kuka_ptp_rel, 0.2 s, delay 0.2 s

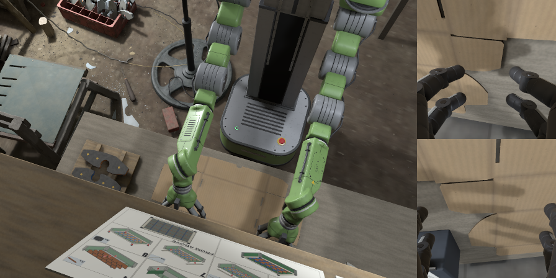R joints -2 53 27 18 28 -85 -63, 807 -155 58, 43 7 -90, -1 100 8, 126, tips 18 -75 146, 18 74 147, -18 74 147, -18 -74 147. L joints -1 53 25 20 33 -86 -63, 807 154 58, 43 -14 -89, 0 99 -15, 50, tips 18 33 147, 18 -33 147, -18 -33 147, -18 33 147. Torso joints 644. Base. Camera 1027 37 1400, -36 -14 -92, -32 95 -2

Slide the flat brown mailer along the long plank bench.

R: PTP_REL {A1 -0.01, A2 0.82, A3 -0.96, A4 -0.31, A5 -0.18, A6 0.47, A7 -0.19}
L: PTP_REL {A1 0.01, A2 0.69, A3 -0.80, A4 -0.32, A5 -0.14, A6 0.43, A7 -0.22}
L: GRIP(50.6)
